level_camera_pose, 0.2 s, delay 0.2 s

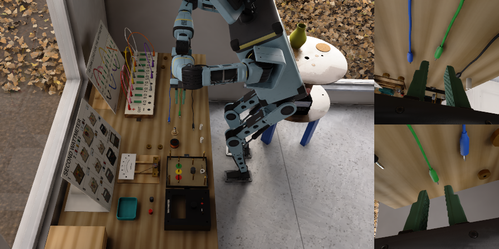R 26 1355 1762, 0 82 57, -100 -5 6, 24. L 22 1359 1397, -1 80 -61, 100 3 2, 24. Base. Camera 1420, 3 74 67, 100 -4 0
R507839691500582557400495506024 L506840599499580439600503502024 B500500500

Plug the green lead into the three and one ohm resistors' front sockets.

R507843691500579562400499501024 L506843598500578437600500499024
